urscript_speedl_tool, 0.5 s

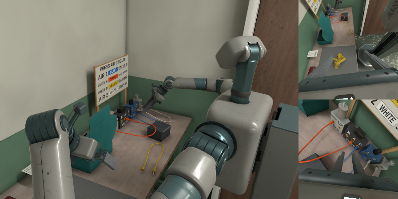R 1 705 1500, -59 80 10, -19 -26 95, 31. L -150 463 605, 20 77 61, 95 0 -31, 128. Base. Camera 1649, 2 39 92, 100 -5 0

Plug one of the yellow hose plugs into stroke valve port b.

speedl(in_tool([0.107, -0.226, 0.010, 0.51, 0.17, -0.47]), a=5) # right
rq_move(194) # right
speedl(in_tool([0.000, 0.000, 0.000, 0.00, 0.00, 0.00]), a=5) # left
rq_move(0) # left
set_base([0.000, 0.000, 0.000])
